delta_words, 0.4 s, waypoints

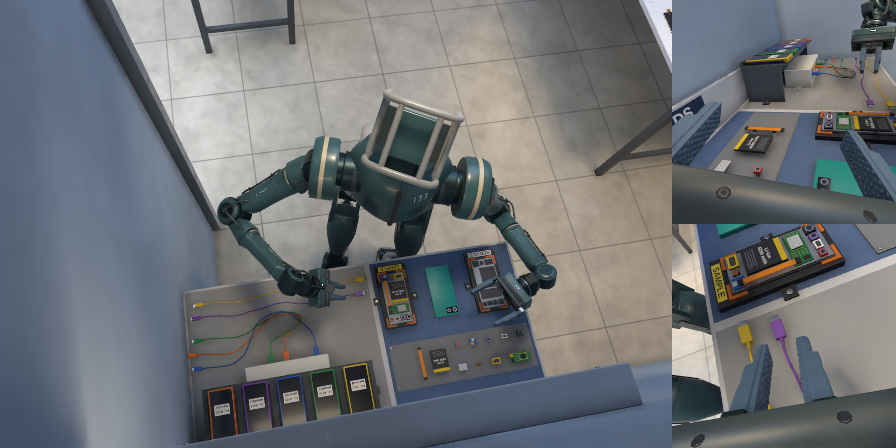R 94 1583 329, 73 69 1, 1 1 -100, 24. L 523 1515 276, -90 7 -44, -39 35 85, 110. Base. Camera 2515, 5 94 33, 100 -5 0

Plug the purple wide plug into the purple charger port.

R right 19 down 29 away 4 ccw 9 B500500500
